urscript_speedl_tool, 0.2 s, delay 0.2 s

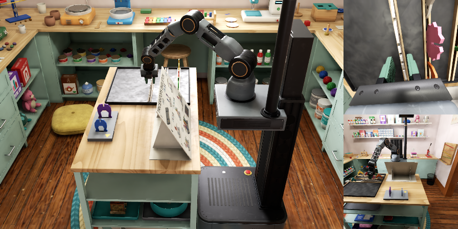R -133 1012 1853, 1 95 30, 100 0 -4, 30. Base. Camera 1879, -1 56 83, 100 1 0

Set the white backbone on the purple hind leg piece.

speedl(in_tool([0.000, 0.000, 0.000, 0.00, 0.00, 0.00]), a=5)
rq_move(172)
set_base([0.000, 0.000, 0.00])
